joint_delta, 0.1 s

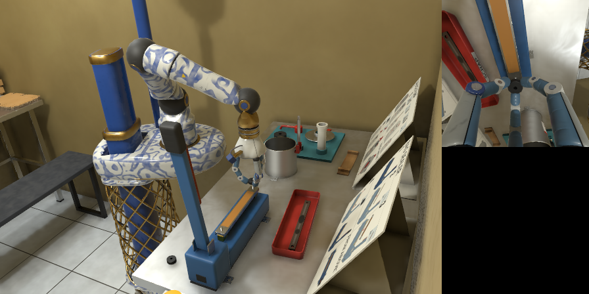R joints 95 45 69 108 -49 62 -125, 367 -311 921, 0 -1 -100, -49 87 -1, 21, tips 0 -19 146, 16 9 146, -16 9 146. Torso joints 513. Base. Camera 476 -1286 1533, -17 88 -45, 98 15 -10

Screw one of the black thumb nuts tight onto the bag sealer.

R498503496502496495502484t500507497i490494495m509494495 B500500500
